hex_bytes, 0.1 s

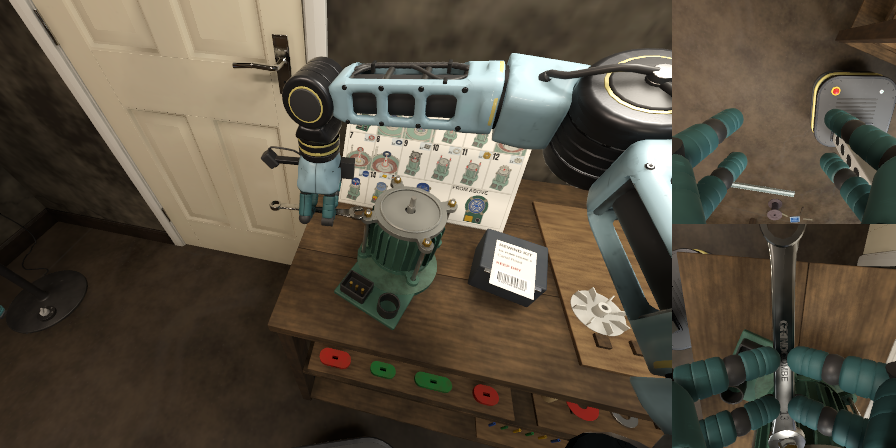R -23 389 366, 0 100 0, 14 0 99, 3, tips 19 -10 109, 19 10 109, -19 10 109, -19 -10 109. L -427 317 122, 0 100 0, 99 0 12, 56, tips 19 36 131, 19 -36 131, -19 -37 131, -19 36 131. Base. Head -7 49. Camera 558, 0 75 66, 100 0 0

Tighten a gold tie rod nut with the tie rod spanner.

80E7FB7D6800800800FFF8008008008008008008008008008008008008008008008008008007F4800800800800800800800800800800800800800800800800800
